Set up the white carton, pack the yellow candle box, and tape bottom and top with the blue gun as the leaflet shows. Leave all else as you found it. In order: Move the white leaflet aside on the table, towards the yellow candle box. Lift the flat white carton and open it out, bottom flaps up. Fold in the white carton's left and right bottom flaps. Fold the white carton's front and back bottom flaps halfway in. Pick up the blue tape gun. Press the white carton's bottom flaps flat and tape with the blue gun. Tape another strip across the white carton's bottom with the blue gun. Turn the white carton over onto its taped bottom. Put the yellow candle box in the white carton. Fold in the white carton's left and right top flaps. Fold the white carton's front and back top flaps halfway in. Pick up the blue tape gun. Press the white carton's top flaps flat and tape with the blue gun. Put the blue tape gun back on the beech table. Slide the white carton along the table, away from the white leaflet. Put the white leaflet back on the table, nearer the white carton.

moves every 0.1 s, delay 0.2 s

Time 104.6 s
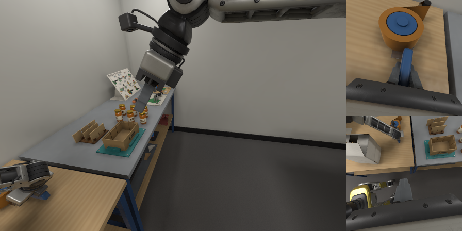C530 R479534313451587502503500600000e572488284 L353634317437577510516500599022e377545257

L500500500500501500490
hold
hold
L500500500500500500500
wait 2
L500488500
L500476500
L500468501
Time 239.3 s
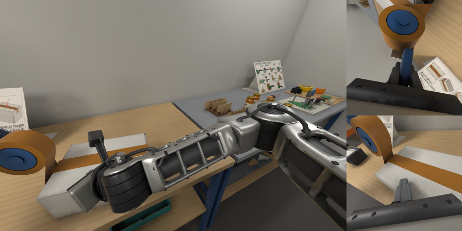C530 R443577301429556543552500585000e548538304 L381547305518550585426564478022e380559198

L498460501500499500490e489486521
L497465501e491486519
L498474501
L499485501
L499495501500500499500
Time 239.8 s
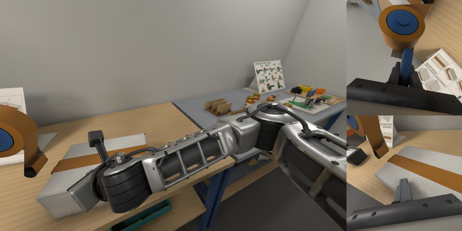C530 R443577301429556543552500585000e548538304 L380528305516551585425562478022e375552207

hold
hold
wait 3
L499501501
hold
L499500501
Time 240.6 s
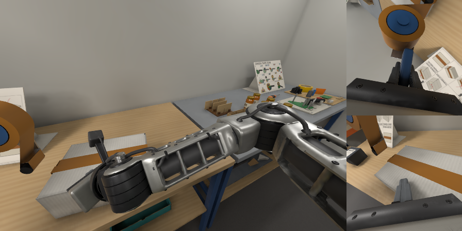C530 R443577301429556543552500585000e548538304 L380526305516551585424562478022e374550209

hold
hold
R501506501 L501500509497495492500
R501499501 L503501518493489486500
R500491501 L505502524491485482500
R500484500 L506501525490483481500
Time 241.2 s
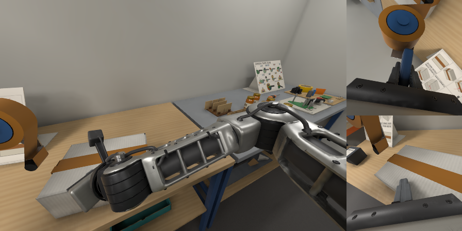C530 R443577301430557543552500585000e549538304 L380526307515552584430566472022e373549209

R500482500 L508501526489481479500
R500483501e502485500 L509503529489479478500
R501483501 L510504531490477478500
R503483500500499499510 L511503530490476478500
R507484501499498499507 L512504530491475479500
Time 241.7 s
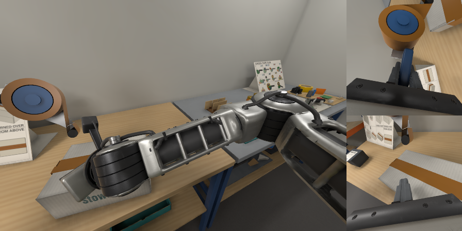C530 R443569301431559542552500585000e549532304 L384528322508564577473575440022e370538222

R512485503499497498500 L513504531492474480500
R517485505499496497503 L515505531493473481500
R521486506499495497511 L516505530494473482500
R526486507499494497500 L516505530495472483500e512481533
R528487507499493496506 L517505530497472483500
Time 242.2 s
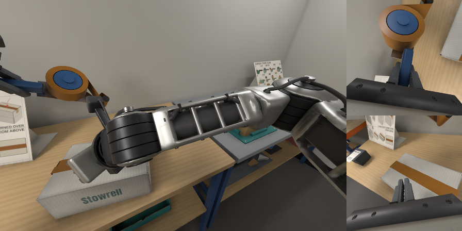C530 R451560303431562537547499588015e558524303 L391532341496575566538562431022e373526245

R529487507499493495500 L519505530498471485500
R529487507498493495507 L520507529499470486500
R529486508498493496500e530491490 L521507529501470486500
R529487508499494496506 L522507528502470487500
R529487507499493495500 L522507528504470488500
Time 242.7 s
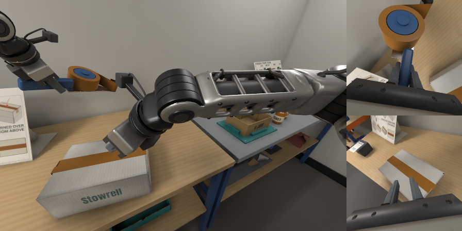C530 R465553307432568527536498593028e572520300 L400535356484581556580544459022e381518262

R530487507498493495507 L524508527505470489500e530492532
R530487508498493495500 L524508526507469490500e532493530
R529487508499493495506 L525507526509469491500e534497528
R529487507499493495500 L526508525510470491500e536500527
R529487507498493495507 L526508524511471492500e538502526
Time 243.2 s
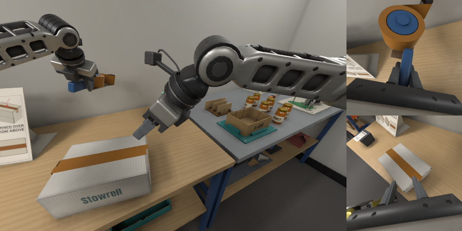C530 R481546312435574517524498597047e586518295 L412540371470582548595526515022e397514280

R530486508498493496500 L526508521512473493500e537502522
R530487508499493496506 L525507519512475494500
R529487507499493495500 L522505516511478495500
R527487507499494495500 L518505513510482497500
R517492504 L510502508507489499500
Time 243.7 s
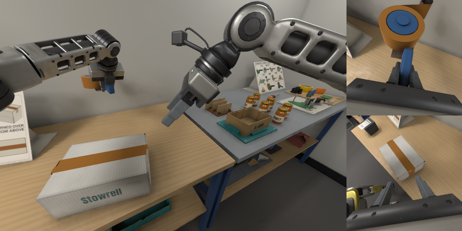C530 R497539316440580507510499599060e594519291 L426545383457579543577506564022e418515294

R506498501500499499500
hold
R499500500 L500498499501501502500
hold
L500498500501500502500
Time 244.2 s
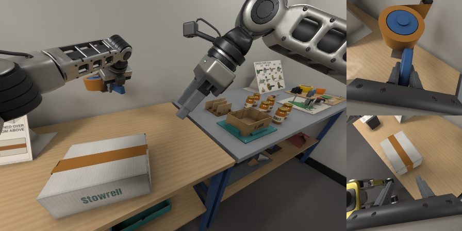C530 R503536318443582503506500600060e596519290 L430547386454578543567499574022e427517297

B500500499
L500499500501500502500 B500500491
B500500476
L503498500 B500500459
R502500499 B500500445
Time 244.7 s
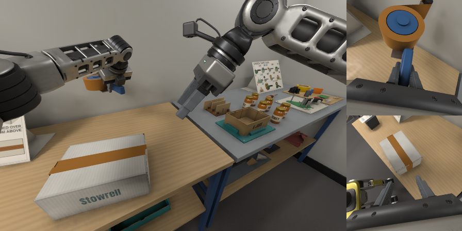C530 R503536318443582504506500600060e596519290 L430547386453577543567499574022e427517297

B500500436
L501498500 B500500433
B500500435
B500500443
R500500500 B500500454
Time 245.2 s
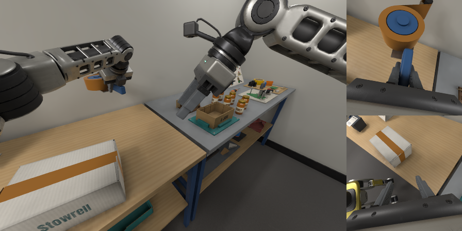C530 R503536318443582504506500600060e594519292 L430547386453577543567500574022e425517295

B500500469
L498498500 B500500486
R498500500 L497498499
hold
hold
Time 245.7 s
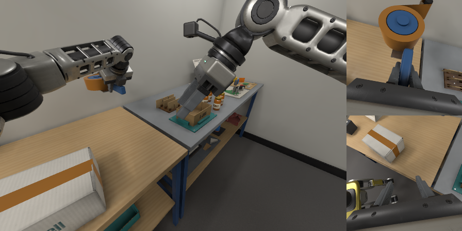C530 R503536318443582504506500600060e596519290 L430547386453577543567500574022e427517297

hold
L501513500
L501528501
L501539502
L502541501
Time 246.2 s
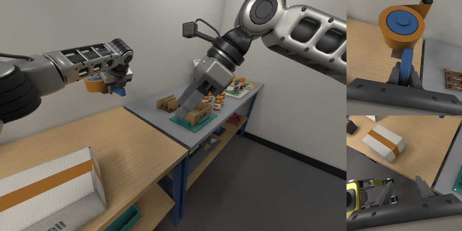C530 R503536318443582504506500600060e596519290 L430553386453577544567500574022e425520297

L503542500
L503541500e499516502
L503538500501501502500
L502532499
L501518499
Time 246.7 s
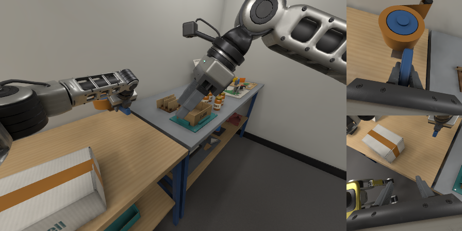C530 R503536318443582504506500600060e596518290 L431576387453576544568500573022e424529299

hold
hold
L500497500500500501500
L500498500
L499507501
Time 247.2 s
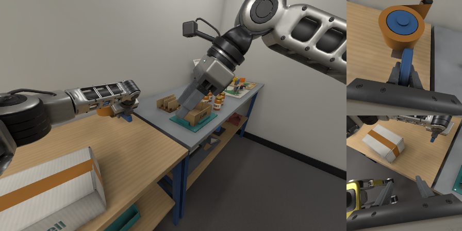C530 R503536318443582504506500600060e596518290 L431581386453576544568500573022e423532299

L498523502
L496535502501499501500
L495538503
L497531502
L499520501
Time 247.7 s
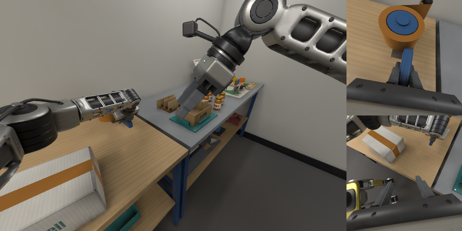C530 R503536318443582504506500600060e596518290 L430592387453577543567500574022e425537299

L500511500
L500509500
L500507500
L500503500
L500499500
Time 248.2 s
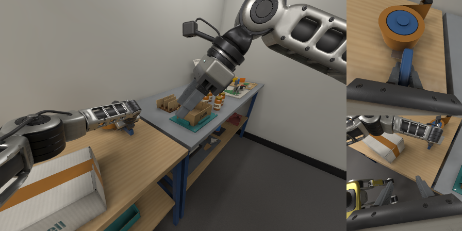C530 R503536318443582504506500600060e596518290 L429602388453577543567500574022e427544299

hold
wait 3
L500497499
L500496499
hold
hold
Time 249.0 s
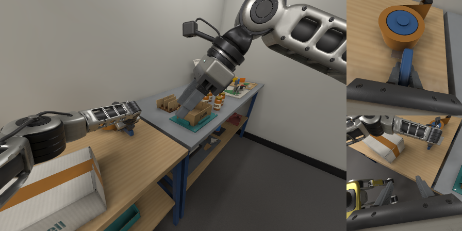C530 R503536318443582504506500600060e596518290 L429603387453577543567500574022e427544299

hold
L500499500501500502504
hold
L500500500500500500511
hold
hold
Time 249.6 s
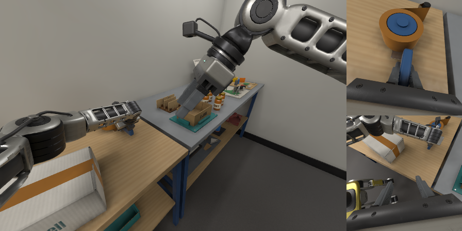C530 R503536318443582504506500600060e596518290 L429602388452576544567500574033e427544299

L501501500
L501500500500500500517
Le501495500
hold
L500500500
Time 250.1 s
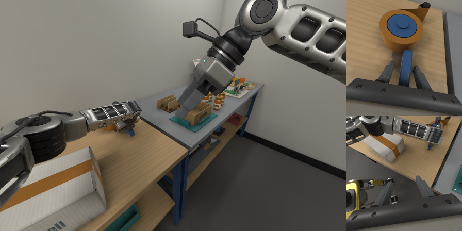C530 R503536318443582504506500600060e596519290 L429602388452577543567500574050e427544299

L502494497
L508479493
L512464489500500500507
L514457486
L515455486500500500506
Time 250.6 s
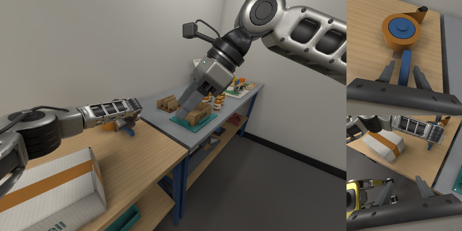C530 R503536318443582504506500600060e596519290 L432594385452576544568500574057e424539299

L515454486
L515453486500500500507e498472497
L515453486
L512463488
L506482494
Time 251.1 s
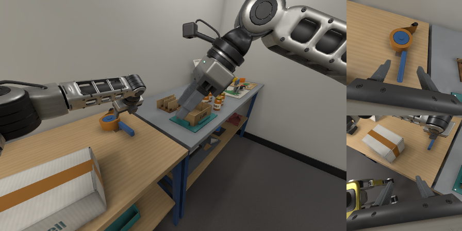C530 R503536318443582503506500600060e596519290 L440571378453576544568499574070e421528298

L501496499
hold
hold
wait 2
L500502500
hold
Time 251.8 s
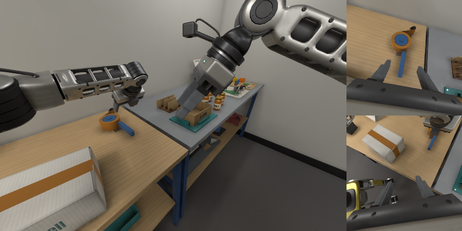C530 R503536318443582504506500600060e596519290 L442564376453576544568500574070e421523297

hold
hold
L496504494493505499500
L492508488486511498503
L490511484483516497500
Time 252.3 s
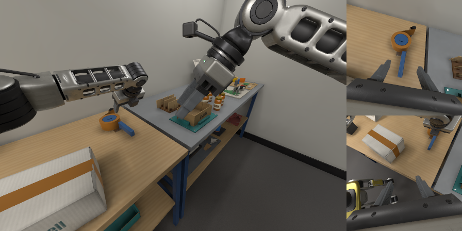C530 R503536318443582504506500600060e596519290 L442565375453577543568501573070e421523297

L490512482481519496503
L489512480481522494500
L488511478481524493503
L488509477483526492500
L489508476485527491500e474504484
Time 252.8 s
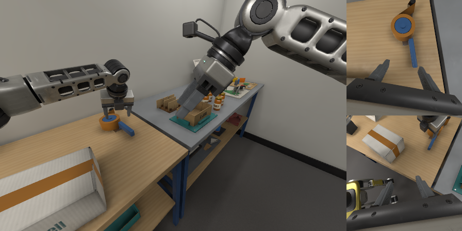C530 R503536318443582504506500600060e596519290 L436571365475593526591514538079e408525291

L489506476487527489500
L490504476489528488505
L490502476492529487500
L490499476495529487503
L490497476498529486500
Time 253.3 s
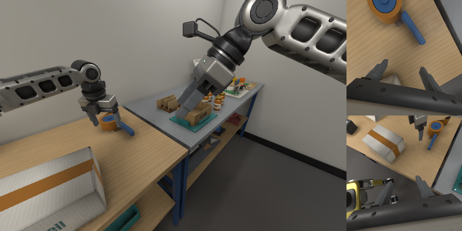C530 R503536318443582504506500600060e596519290 L431574351505599511599496485084e395529282

L491496477501529485503
L491496477504528485500
L491495477506527485503e480507474
L491493477509527485500e482504475
L490493478511526485500
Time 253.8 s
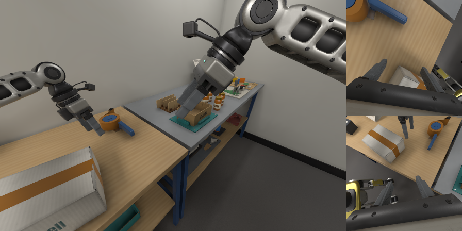C530 R503536318443582504506500600060e596519290 L426572340533594504577476441093e385533272

L490493479514525485500
L490494479516524486505
L491494479517522487500
L491495481517519488500
L492497484516517490500
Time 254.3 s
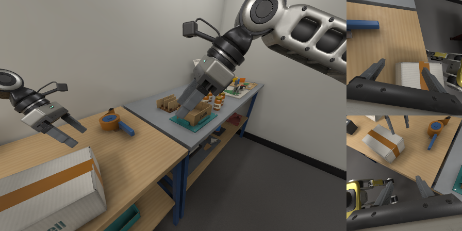C530 R503536318443582504506500600060e596519290 L421568328558581505534481408098e376537257

L493498487514514492500
L497499492508508496500
L499499497
L500500500500500500500
hold
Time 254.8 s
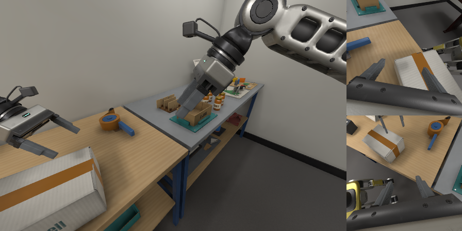C530 R503536318443582504506500600060e596519290 L418567321570571507510500401098e372538246

B500500501
L500500500500500500500 B500500508
B500500520
R499500500 L499500500 B500500534
B500500547
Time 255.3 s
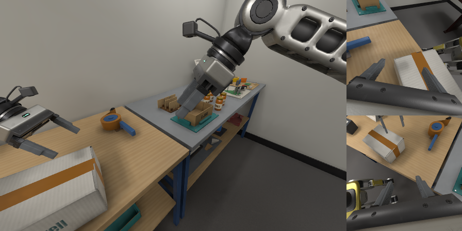C530 R503536318443582504506500600060e596519289 L418567321570571507510500401098e372538247

R499500500 L499500499 B500500558
R499500500 L499500499 B500500567
B500500572
B500500573
B500500572
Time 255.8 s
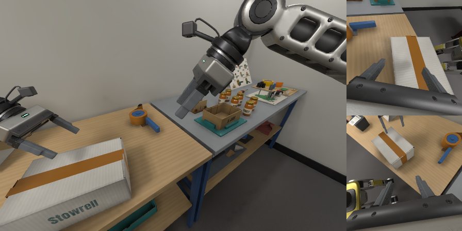C530 R502536318443582503506500600060e597518288 L417567321570571507510500401098e373538249

B500500568
B500500561
B500500552
B500500540
B500500527
